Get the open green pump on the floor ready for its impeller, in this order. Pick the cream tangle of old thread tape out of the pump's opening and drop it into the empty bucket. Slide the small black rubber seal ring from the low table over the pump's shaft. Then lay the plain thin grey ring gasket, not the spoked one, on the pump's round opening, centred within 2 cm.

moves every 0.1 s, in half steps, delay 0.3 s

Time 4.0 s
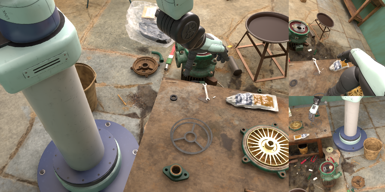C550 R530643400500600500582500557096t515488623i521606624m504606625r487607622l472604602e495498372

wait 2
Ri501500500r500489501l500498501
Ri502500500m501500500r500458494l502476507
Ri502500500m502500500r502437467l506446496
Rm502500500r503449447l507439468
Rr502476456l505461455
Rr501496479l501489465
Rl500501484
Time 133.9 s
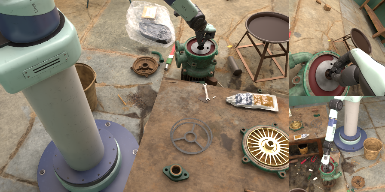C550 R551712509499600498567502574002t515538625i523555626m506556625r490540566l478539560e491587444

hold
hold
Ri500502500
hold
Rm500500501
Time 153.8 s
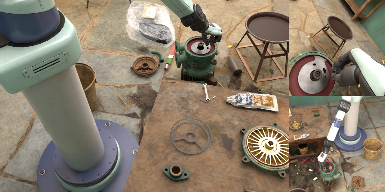C550 R558708503503600504589496545002t515539624i524556626m507556626r490540566l478539560e479584460

R483498517498478501500
R489498512498486501500
hold
hold
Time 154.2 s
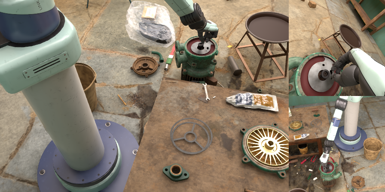C550 R554708507503600502578496562002t515539624i524556626m507556626r490540566l478539560e485581457

R499500498
hold
hold
R491502501
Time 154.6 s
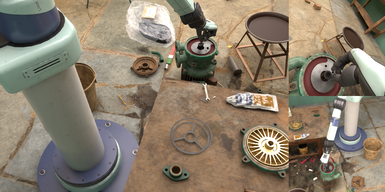C550 R553708509502600502576497565002t515539624i524556626m507556626r490540566l478539560e487580454

R481504501
R465506502500498500500
R456506504
R453512503
R458518502
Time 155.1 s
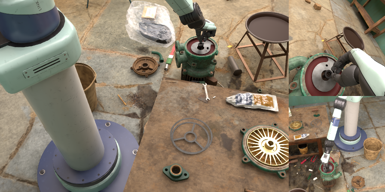C550 R551708509502600502576497565002t515539624i524556626m507556626r490540566l478539560e486579456

R472526498
R486528500
R496526498
R498522501
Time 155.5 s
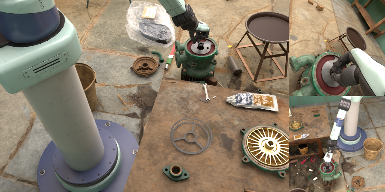C550 R544710509502600502575497566002t515539624i524556626m507556626r490540566l478539560e478579463

R503512501
R506506501
hold
R506500501
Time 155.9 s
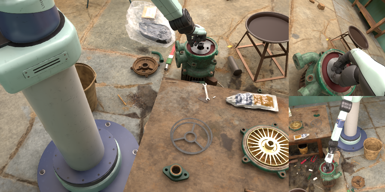C550 R542714509502600502575497566002t515539624i524556626m507556626r490540566l478539560e477583463

R504500499m499501500
R504500499
hold
R504500499m500503501
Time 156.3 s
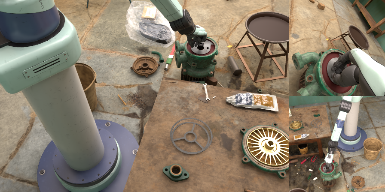C550 R542715509502600502575497566001t515539624i524556626m507554625r490540566l478539560e477585462

hold
Rm500504501
R499500498m500505502
hold
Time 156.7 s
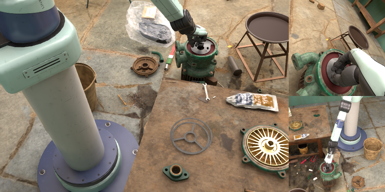C550 R543715509502600502575497566001t515538624i524556626m506553624r490540566l478539560e478585461

R497500499m501506503
R496500501
R496492501
R498480501m500505502
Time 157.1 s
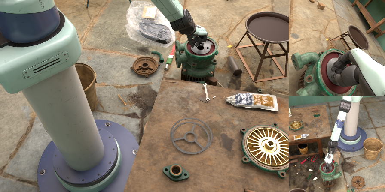C550 R543715509502600502575497566001t515539624i524556626m506554624r490540566l478539560e478585461

R507468500m500501501e500468514
R518464497m500498499e512466506
R535470498m500496498e531478481
R547482497e550494456
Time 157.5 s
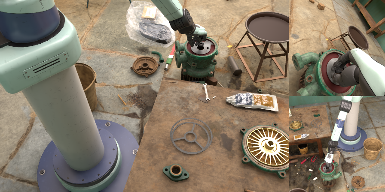C550 R542714509502600502575497566003t515539624i524556626m507559627r490540566l478539560e477583463

R548490499
R539494497
R525496497
hold
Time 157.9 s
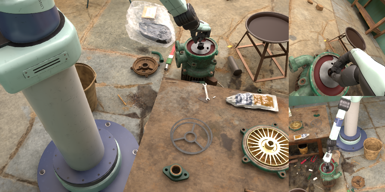C550 R547708509502600502575497566002t515539624i524556626m507556625r490540566l478539560e481579461

hold
R500500500
hold
hold
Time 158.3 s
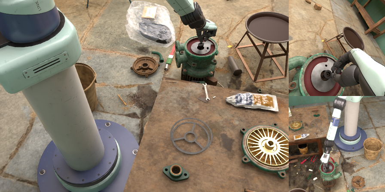C550 R553708508502600502575497566002t515539624i524556626m507556625r490540566l478539560e487580454

hold
Re505500494
Re508500490
Re509500489
Re508500490
R498502501499502498500
R496502501499506498500
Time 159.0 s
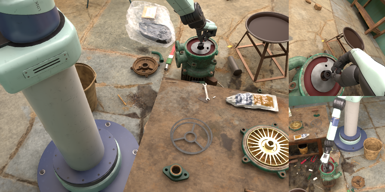C550 R553708508502600502575497566002t515539624i524556626m507556625r490540566l478539560e488580453

R493506500499508496500e465506537
R496506501498512494500e453510545
R494506502497512492500e442518550
R495504503497514492500
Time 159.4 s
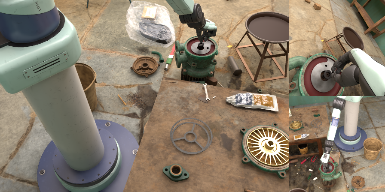C550 R552708509503600501576497565002t515539624i524556626m507556625r490540566l478539560e487580454

R494506502497514492500
R494504502499514491500
R494506502499514491500
R494506502499514491500
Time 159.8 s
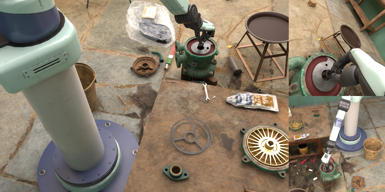C550 R551709508507600500580495559002t515539624i524556626m507556625r490540566l478539560e478582462

R495506503498510494500
R495508503499508496500
R497510502
R498510501499502498500
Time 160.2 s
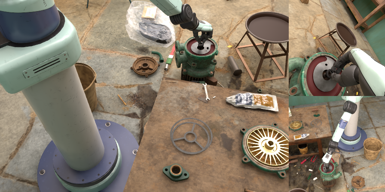C550 R551710509511599499585491552002t515539624i524556626m507556625r490540566l478539560e466588468

R498508501
R500508500
R500506500
R501506497
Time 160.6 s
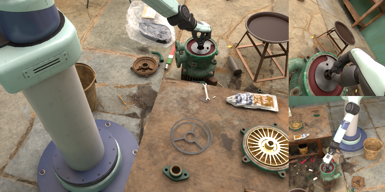C550 R550711509513599498587490549002t515539624i524556626m507556625r490540566l478539560e461593468

R498506497
hold
R497508495i500500499e505500497
R495512493e508500494
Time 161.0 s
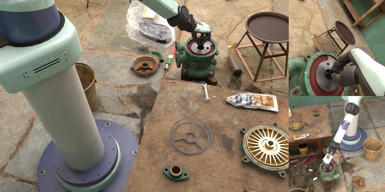C550 R550712509513599497586490549002t515539624i524556626m507556625r490540566l478539560e461594468

R495514493499500503500e516498491
R497516492500500507500i500498500m500500501
R496518491499500513500
R495520489499500516500
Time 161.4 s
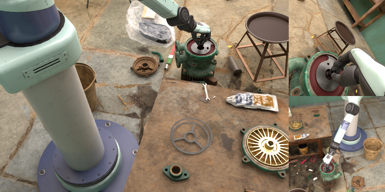C550 R550713509513599498586489549002t515539624i524556625m507555625r490540566l478539560e461594468

R492522488500500517500
R491524487500500517500
R490526485500500517500m500502502
R490530485500500517500m500503502
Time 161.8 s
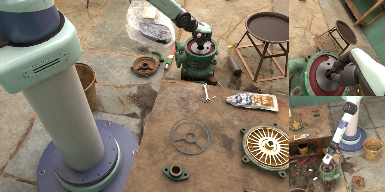C550 R550713509509600499587493549001t515538624i524555625m506554624r490540566l478539560e467592466

R489532484498500518500i500501500
R486534483498500518500i500502501m500504502
R485534481499500516500m500505503
Ri501503502
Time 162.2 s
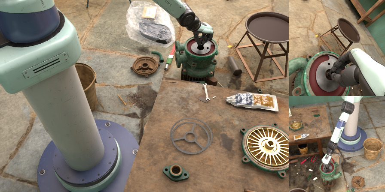C550 R551713510502600500587499549000t515538624i523554625m506553624r490540566l478539560e472590463

Rm501506503
Ri501504502m501506504
Rm501507504
Ri501505502
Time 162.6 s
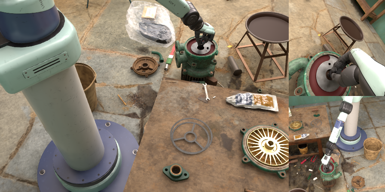C550 R551713510495600501587504549000t515538624i523553625m506553624r490540566l478539560e475590460

R480536482495500506500i501506502m501508504
R479538480491500508500e489532488
R478542479492500513500i502507502m501509504e501532477
R480544475497500517500e518530463
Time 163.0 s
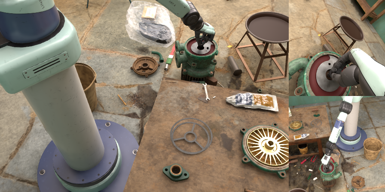C550 R551713510495600501587504549000t515538624i523553625m506553624r490540566l478539560e475590460

R481546472504500517500i502507502m501509505e531522457
R477548467511502509500e542510452
R475550464513502501500i502508502
R469552466507502493500m501510506
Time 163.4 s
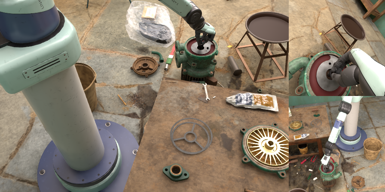C550 R551713510491600501587508550000t515538624i523553625m506554624r490540566l478539560e476591459

R464556469499500491500i502508502
R463556472489500491500
R467560474484498499500t499498501
R470560474480498506500t498497501i501505502m500508506e411568547
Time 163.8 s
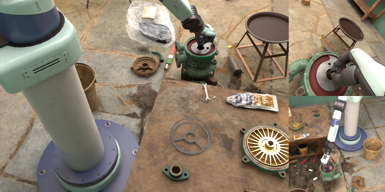C550 R551713509495599509587500549001t516540624i524556625m507555624r490540566l478539560e485586452

R468562478480498516500t498496501e435572518
R469562476483500524500i501505503m500510507e476564480
R473560468489502527500t499497501i502506503e516552450
R475560464498504526500e531546435
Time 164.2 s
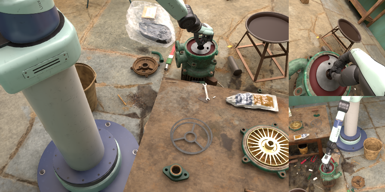C550 R550713509500600503587498550001t516539624i524556625m506555624r490540566l478539560e480587458

R475562461506502520500t501500500
R473562461512502514500
R468562464509502503500t501502500m500512507
R464560466505502494500t500501500
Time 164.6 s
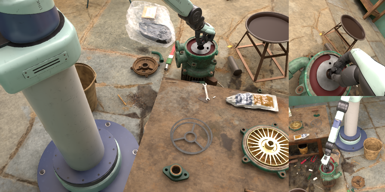C550 R551713509491600502587507550003t514536625i523555625m506554625r490540566l478539560e481588456

R462562473496500491500i502510504m501516509
R473548485490500490500i503514505m501518508
R483536497485500496500i503515505m501519507
R490526507485498506500i504517504
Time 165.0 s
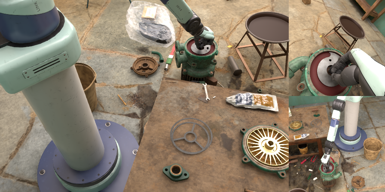C550 R549715506493599509587501549000t515538625i523550624m506550624r490540566l478539560e487586450

R493522507489498512500i504519504m502517505
R493522505496498515500i504520503m502518504
R493520505i503518503
R495518503502500506500i503520502m502519506
